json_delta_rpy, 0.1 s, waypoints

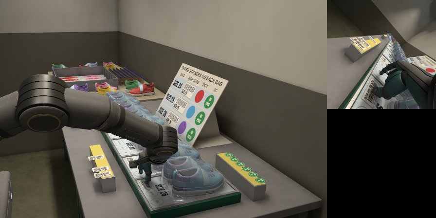R 540 102 18, 0 15 -99, 5 99 15, 19, tips 13 23 104, 17 73 105, 5 36 63. Base. Camera 271 -722 505, 35 89 -30, 93 -36 1

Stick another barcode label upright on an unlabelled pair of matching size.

{"arm": {"position": {"x": 0.3, "y": 14.1, "z": 0.6}, "rotation": {"roll": -0.7, "pitch": -0.2, "yaw": 0.0}, "thumb": {"thumb_x": 0.2, "thumb_y": -0.1, "thumb_z": 0.1}, "middle": {"middle_x": 0.0, "middle_y": 0.0, "middle_z": 0.3}}, "base": {"forward": -0.2, "left": -0.7, "turn_left": 0.0}}
